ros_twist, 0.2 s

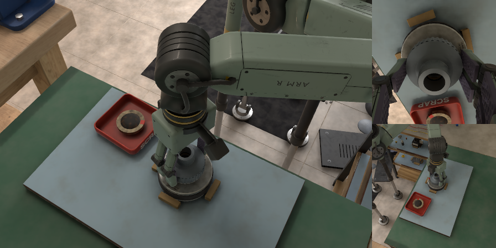R 598 -2 82, 0 0 -100, 94 -34 0, 69. Camera 870 165 652, -49 -29 -82, -51 86 -1

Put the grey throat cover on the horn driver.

twist: {linear: {x: 0.001, y: 0.000, z: -0.020}, angular: {x: 0.00, y: 0.00, z: 0.00}}
gripper: {position: 0.063}
